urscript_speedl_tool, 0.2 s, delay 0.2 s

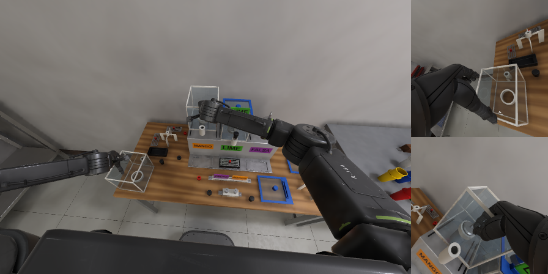R -16 468 503, -5 96 27, -15 -28 95, 0, tips 13 35 104, 17 45 105, 3 42 105, -10 40 102, -23 41 91. L -399 592 303, 0 100 0, 54 0 -84, 81, tips 13 10 103, 18 -89 104, 3 -90 105, -11 -90 102, -24 -88 86. Base. Head 5 52. Camera 845, 0 79 62, 100 0 0

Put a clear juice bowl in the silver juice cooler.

speedl(in_tool([-0.002, -0.027, 0.094, 0.00, 0.00, 0.00]), a=5) # right
rq_move(255) # right
set_thumb([0.000, 0.000, 0.000]) # right
set_index([0.000, 0.000, 0.000]) # right
set_middle([0.000, 0.000, 0.000]) # right
set_ring([0.000, 0.000, 0.000]) # right
set_little([0.000, 0.000, 0.000]) # right
speedl(in_tool([0.000, 0.000, 0.000, 0.00, 0.00, 0.00]), a=5) # left
rq_move(0) # left
set_thumb([0.000, 0.000, 0.000]) # left
set_index([0.000, 0.000, 0.000]) # left
set_middle([0.000, 0.000, 0.000]) # left
set_ring([0.000, 0.000, 0.000]) # left
set_little([0.000, 0.000, 0.000]) # left
set_base([0.000, 0.000, 0.00])
set_head([0.00, 0.00])
